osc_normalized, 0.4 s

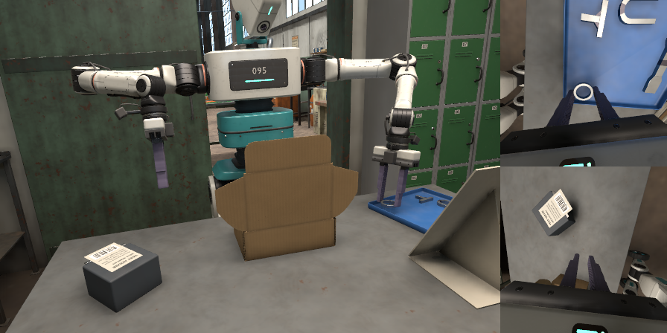R 399 -345 182, 27 0 -96, -96 2 -27, 22. L 408 335 35, 8 -15 -98, 89 45 0, 47. Base. Camera 1277 -293 460, -94 20 -28, 23 97 -6

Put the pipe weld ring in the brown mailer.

[0.000, 0.000, 0.000, 0.000, 0.000, 0.000, 0.65, -0.053, -0.267, 0.305, 0.000, 0.000, 0.000, 0.42, 0.000, 0.000, 0.000]
